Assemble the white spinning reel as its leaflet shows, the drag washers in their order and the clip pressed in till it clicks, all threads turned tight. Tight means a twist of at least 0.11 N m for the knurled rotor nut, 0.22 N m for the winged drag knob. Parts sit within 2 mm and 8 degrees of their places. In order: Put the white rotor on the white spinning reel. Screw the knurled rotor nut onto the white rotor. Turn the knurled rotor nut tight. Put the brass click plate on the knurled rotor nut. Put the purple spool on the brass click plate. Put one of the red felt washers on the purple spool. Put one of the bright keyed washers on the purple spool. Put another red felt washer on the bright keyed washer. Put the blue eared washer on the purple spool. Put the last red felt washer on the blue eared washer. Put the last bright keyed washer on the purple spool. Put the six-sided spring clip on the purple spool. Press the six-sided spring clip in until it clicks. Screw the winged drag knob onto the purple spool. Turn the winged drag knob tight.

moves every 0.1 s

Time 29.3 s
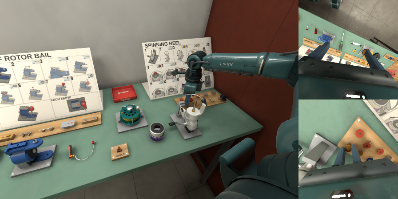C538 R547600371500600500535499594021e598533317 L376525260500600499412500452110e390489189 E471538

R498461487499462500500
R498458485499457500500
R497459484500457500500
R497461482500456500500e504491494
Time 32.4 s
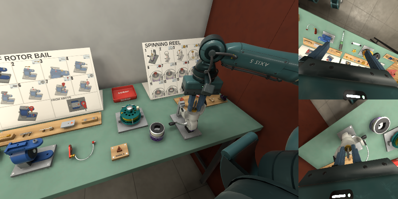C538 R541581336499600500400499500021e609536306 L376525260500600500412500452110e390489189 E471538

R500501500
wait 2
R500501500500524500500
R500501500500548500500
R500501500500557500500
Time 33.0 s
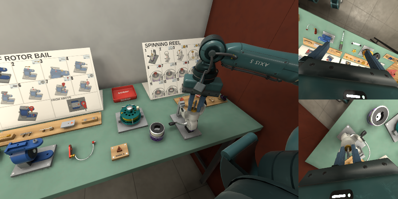C538 R541581336500600500406499535020e609537306 L376525260500600500412500452110e390489190 E471538

R500501500500558500500e500497498
R500501500500558500500
R500501500500558500500
R500501500500558500500
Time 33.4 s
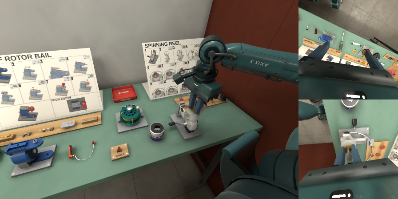C538 R541581336500600500467500594020e609536306 L376525260500600500412500452110e390489189 E471538

R500501500500557500500
R500501500500557500500
R500501500501558500500
R500501500501557500500
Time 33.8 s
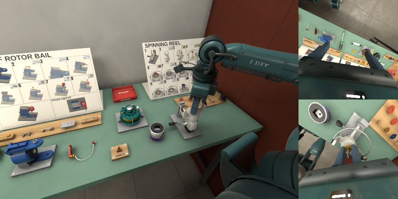C538 R541581336500600501551500586021e609537306 L376525260500600500412500452110e390489189 E471538

R500501500500558500500
R500501500500557500500e499496501 Le500500501
R499501500500558500500
R499501500500558500500
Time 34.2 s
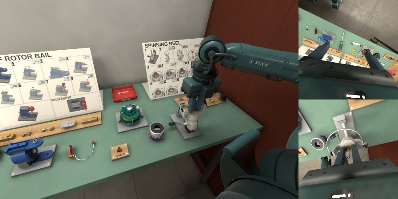C538 R541581336500600500599500516020e609536306 L376525260500600500412500452110e390489190 E471538

R500501500500557500500
R500501500500556500500
R500501500500557500500
R500501500500557500500
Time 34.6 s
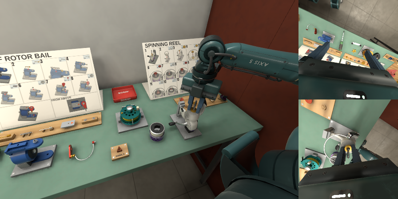C538 R541581336500600500575500434020e609536306 L376525260500600500412500452110e390489189 E471538

R500501500500557500500
R500501500500557500500
R500501500500553500500e499496499
R500501500500533500500
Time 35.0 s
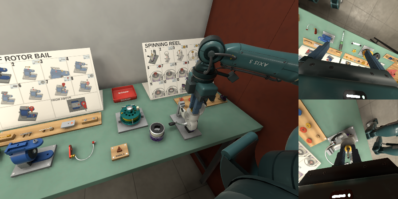C538 R541582336500600500501500400020e609536306 L376525260500600499412500452110e390490189 E471538

R500501500500512500500
hold
hold
R500501500500499500510
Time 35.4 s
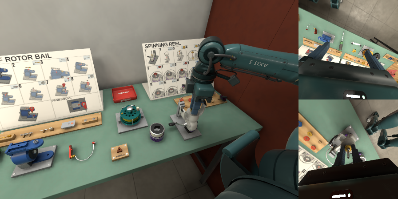C538 R541582336500600500490500401020e609536306 L376526260500600500412500452110e390490189 E471538

R500501500500499500508
hold
hold
R500499500500496500500
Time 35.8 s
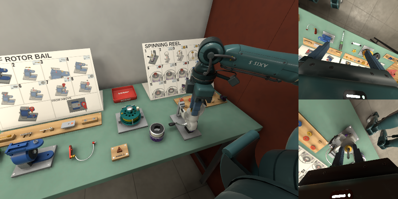C538 R541582336500600500490500400028e609536306 L376525260500600500412500452110e390490189 E471538

R500499500500476500500
R500500500500454500500
R500500500500445500500
R500500500500444500500
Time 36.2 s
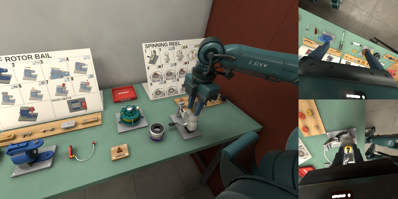C538 R541582336500600500546500411028e609536306 L376525260500600500412500452110e390490189 E471538

R500500500500443500500
R500500500500443500500
R500500500500444500500
R500499500500443500500
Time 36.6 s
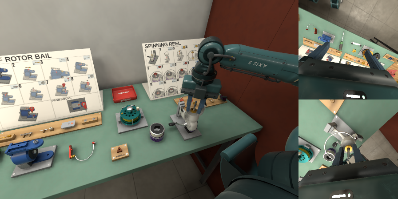C538 R541582336500600500597500478028e609537306 L376525260500600499412500452110e390490189 E471538

R500500500500443500500
R500500500500442501500
R500500500500443500500
R500500500500443500500e500497499 Le501500500
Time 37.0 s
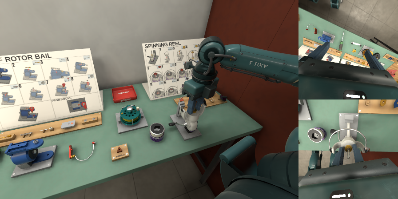C538 R541582336500600500579500561028e609537306 L376525260500600500412500452110e390490189 E471538

R500500500500444500500
R500499501500443500500
R500500500499443500500
R500500500499443500500
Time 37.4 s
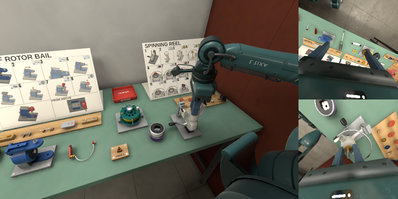C538 R541581336500600500505500600028e609536306 L376525260500600500412500452110e390489189 E471538

R500500500500444500500
R500500500500444500500
R500499500500443500500
R500500500500444500500
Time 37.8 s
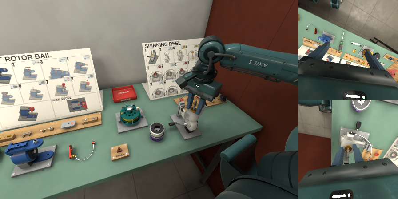C538 R541581336500600500427500568028e609537306 L376525260500600500412500452110e390489189 E471538

R500500500499443500500
R500500500499443500500e500497498
R500500500500443500500
R500499500500443500500
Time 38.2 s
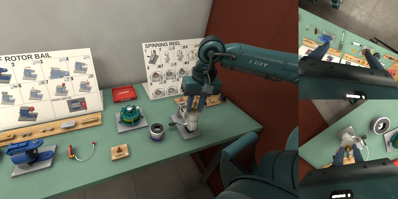C538 R541581336500600500401500488028e609536306 L376525260500600500412500452110e390489189 E471538

R501500499499443500500
R500500500500447500500
R500500500500468500500
R500500500500490500484
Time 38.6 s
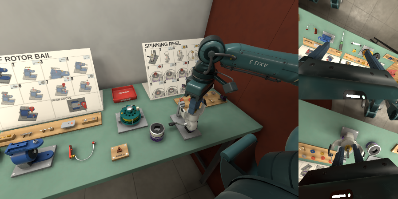C538 R541581336500600500433500426028e609537306 L376525260500600500412500452110e390489189 E471538

hold
R500500500500500500500
hold
R500500500500504500500
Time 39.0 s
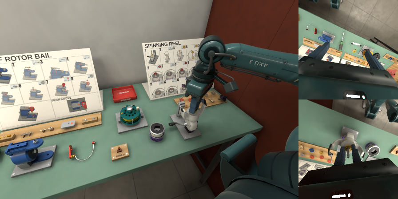C538 R541581336500600500434500425021e609537306 L376525260500600500412500452110e390489189 E471538

R500500500500524500500
R500500500500546500500
R500500500500555500490
R500500500500557500500
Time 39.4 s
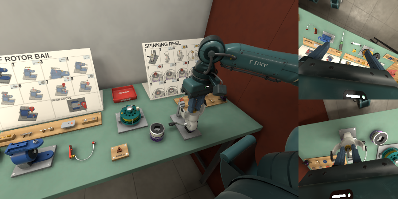C538 R541581336500600500404500474020e609537306 L376525260500600500412500452110e390489189 E471538

R500500500500557500500e500497499 Le501500500
R500500500500556500500
R500500500500557500500
R500500500500557500500
